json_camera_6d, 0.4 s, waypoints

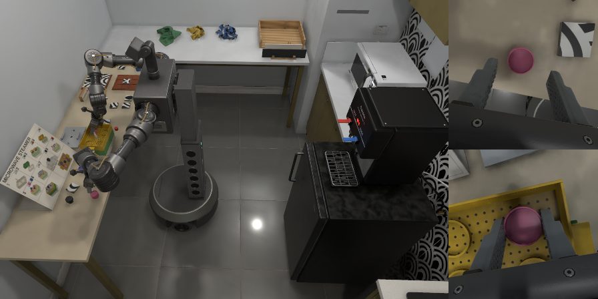R -828 -125 1963, -46 56 69, 4 -76 65, 41. L -731 202 1707, -29 62 72, 1 -76 66, 58. Base. Camera 1522, 0 -65 -76
{"right": {"position": [-0.828, -0.125, 1.963], "rotation": [-0.888, -0.329, -0.322, 0.044, -0.757, 0.652], "gripper": 0.041}, "left": {"position": [-0.731, 0.202, 1.707], "rotation": [-0.956, -0.199, -0.216, 0.009, -0.755, 0.656], "gripper": 0.058}, "base": [0.000, 0.000, 0.000]}

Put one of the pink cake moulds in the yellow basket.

{"right": {"position": [-0.827, -0.124, 1.965], "rotation": [-0.888, -0.329, -0.322, 0.044, -0.757, 0.652], "gripper": 0.056}, "left": {"position": [-0.731, 0.202, 1.707], "rotation": [-0.956, -0.199, -0.215, 0.009, -0.755, 0.656], "gripper": 0.058}, "base": [0.000, 0.000, 0.000]}
